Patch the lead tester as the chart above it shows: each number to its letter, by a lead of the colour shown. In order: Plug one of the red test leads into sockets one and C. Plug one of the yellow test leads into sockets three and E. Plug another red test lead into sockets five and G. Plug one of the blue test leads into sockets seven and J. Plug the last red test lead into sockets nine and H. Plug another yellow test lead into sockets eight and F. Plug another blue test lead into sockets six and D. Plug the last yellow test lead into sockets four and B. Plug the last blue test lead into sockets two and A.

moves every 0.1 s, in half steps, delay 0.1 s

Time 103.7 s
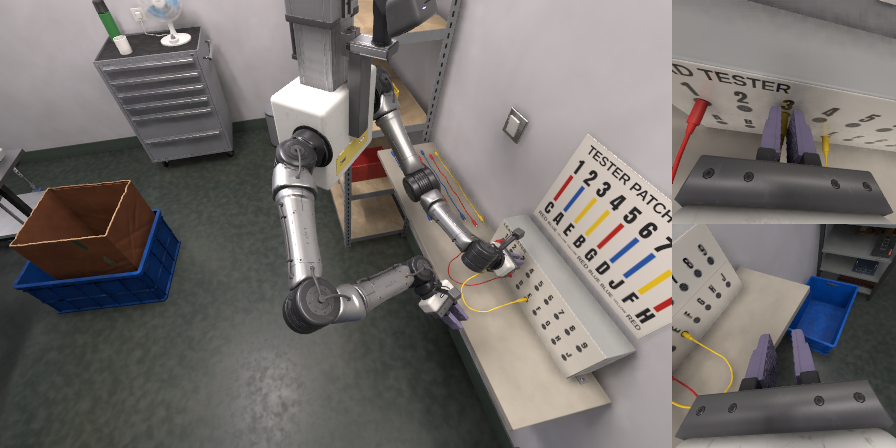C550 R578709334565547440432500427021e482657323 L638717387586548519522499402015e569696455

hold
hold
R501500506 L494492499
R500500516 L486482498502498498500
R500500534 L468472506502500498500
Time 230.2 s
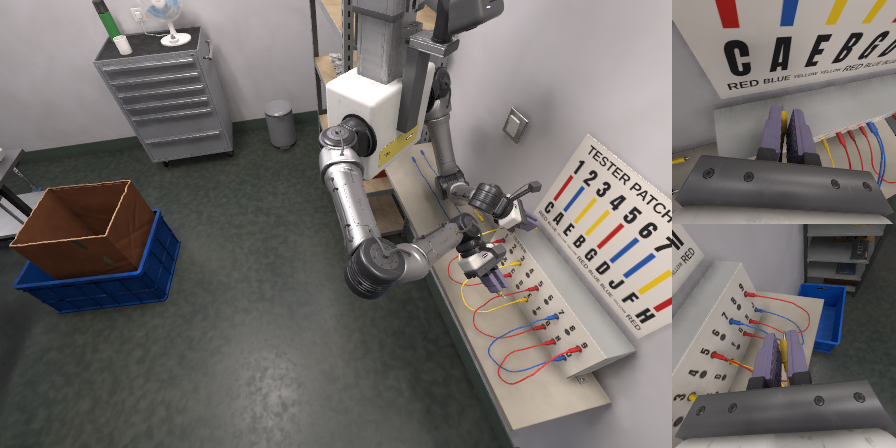C550 R601689348551547427418500443011e515641336 L643689401587547483481500402011e605717474

B500500500
hold
hold
R511504489500494500500 L497502492
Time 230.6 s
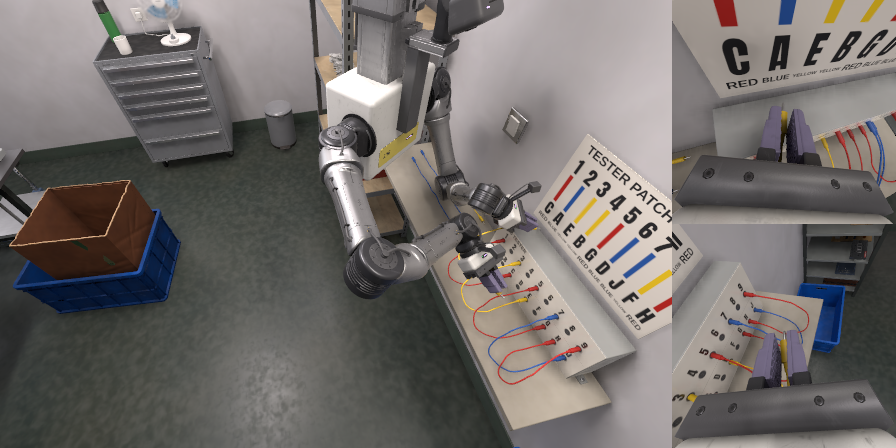C550 R601690348551547427418500443011e515641336 L643689401587547483481500402011e605717474

R527508475500486500500 L492502479500502500500e478500484
R554514460500472500500 L483504460500504500500e459498473
R579522453500454500500 L478508446500506500500e464492466
R590524457500440500500 L477508438500508500500
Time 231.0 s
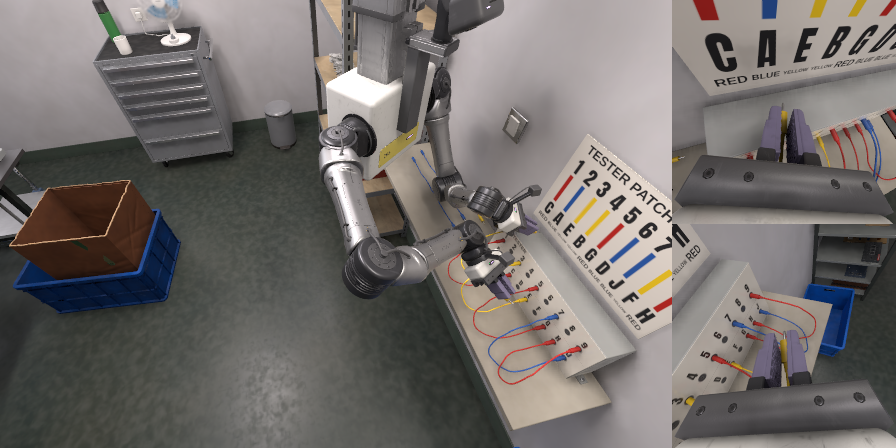C550 R607691343558547433425500434011e514641336 L641690396586547482479500402011e601716471

R589524472500434500500 L479506436500508500500e498480466
R579522485500432500500 L479508436498508500500e504478467
R567522490500430500500 L481510436498510500500
R555522490500432500500 L482510434500510500500
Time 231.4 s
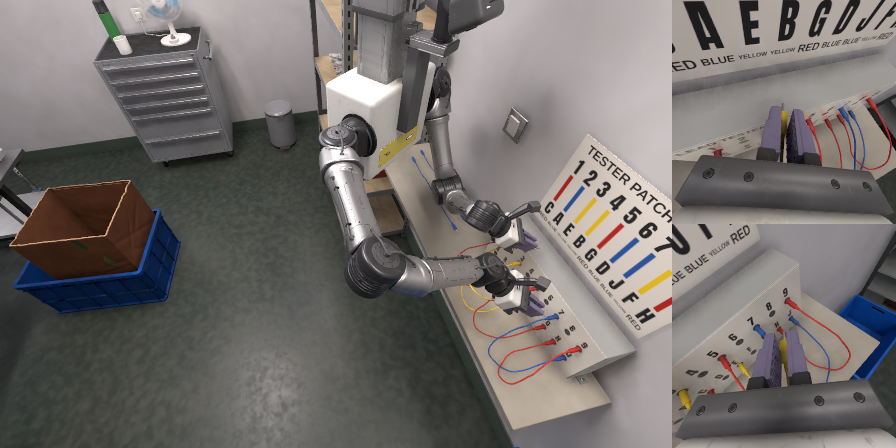C550 R626697336582547466462500407011e516640336 L636692383586547477474500403011e599712463

R545524487500434500500 L484508433500510500500
R540530479500440500500 L486508433500510502500
R537542470500452500500 L490508435500510502500e516466466
R535556476500472500500 L493510436500508500500e530460466
